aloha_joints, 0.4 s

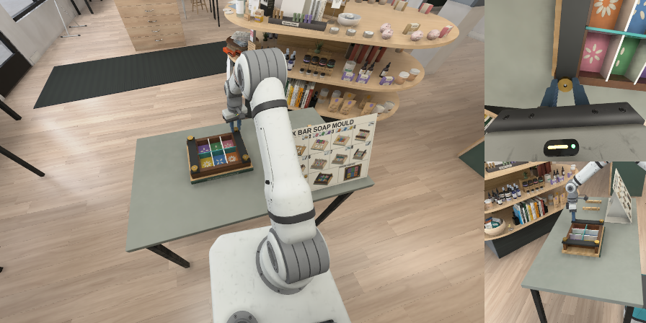R joints -4 47 83 0 49 167, 684 46 917, 0 0 -100, -29 96 0, 25. Torso joints 540. Base. Camera -4 137 1563, 59 -11 -80, -18 -98 0
[-0.075, 0.827, 1.455, -0.003, 0.854, 2.922, 0.23, 0.540, 0.000, 0.000, 0.000]

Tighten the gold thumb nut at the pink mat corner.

[-0.074, 0.832, 1.456, 0.001, 0.849, 2.256, 0.37, 0.540, 0.000, 0.000, 0.000]
